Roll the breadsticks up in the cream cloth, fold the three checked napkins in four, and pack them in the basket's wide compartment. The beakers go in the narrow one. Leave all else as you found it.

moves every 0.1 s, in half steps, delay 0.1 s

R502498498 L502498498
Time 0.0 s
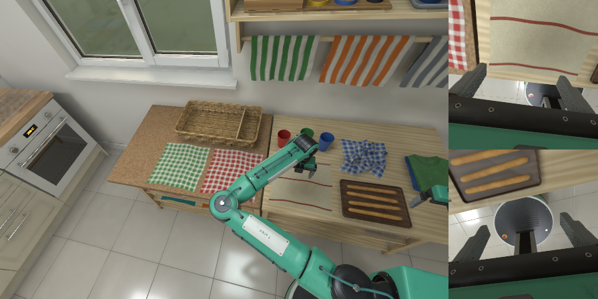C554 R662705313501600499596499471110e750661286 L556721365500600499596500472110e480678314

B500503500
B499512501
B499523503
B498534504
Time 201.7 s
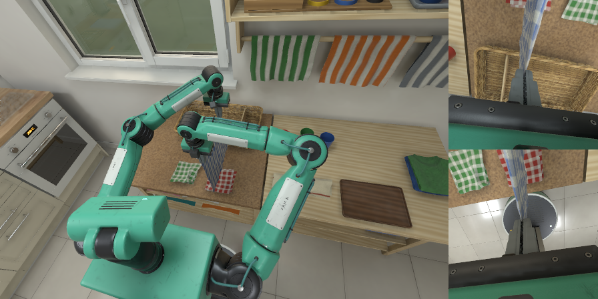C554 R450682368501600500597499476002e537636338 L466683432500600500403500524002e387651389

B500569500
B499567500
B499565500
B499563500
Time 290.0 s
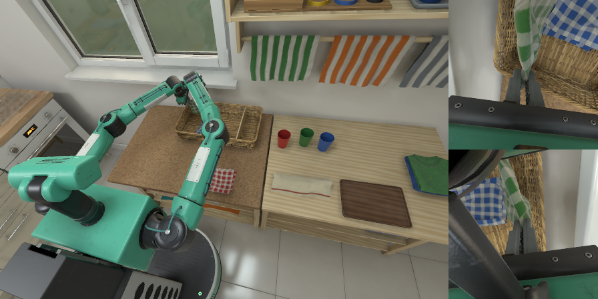C554 R447712498510591540520459589003e471665387 L421722505510591540480541411009e345676422

R504544520e472528512 L506544519
R503538512504500499500 L504538511504500499500
R501524506 L501526504
R500514500 L500516500
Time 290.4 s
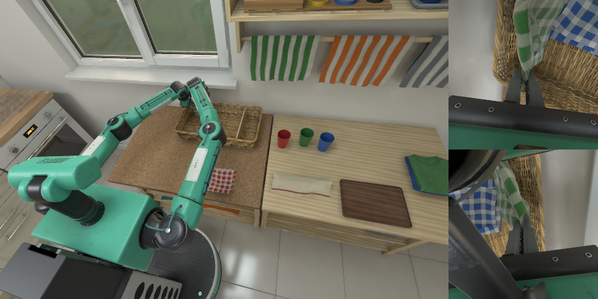C554 R449721502510590542520457588003e468669388 L422731509510590542480543412009e349681421

R497508497 L497508497
R496508491 L496508491
R495514485498500500500 L493514485498500500500
R493520479496500501500 L493520477494500501500e494506499
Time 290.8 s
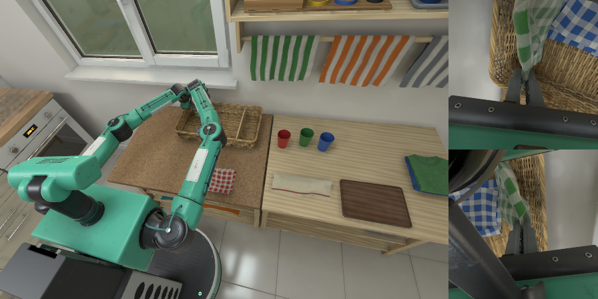C554 R448724501510590542520457588003e469671388 L422733508510590542480543412009e347682421

R492526471492500502500 L491526469492500502500
R490530463488500503500 L488528464490500502500
R486530456484500503500 L486528456484500503500
R485528450480500504500 L484528452480500504500
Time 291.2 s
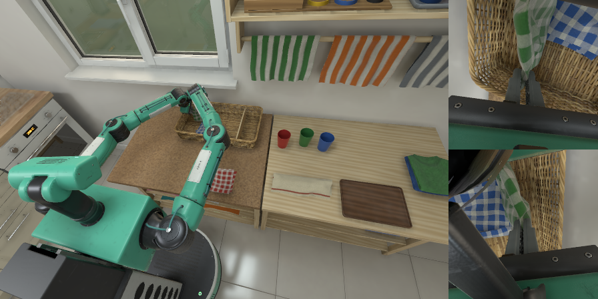C554 R446731493509594534521465591003e473673387 L420740501508594534479535409009e342684423

R485530450479500507500 L484530452478500505500
R486530456481500506500e497516503 L487530458480500504500
R492518473488500503500e491504504 L493518475486500503500
Re487504507
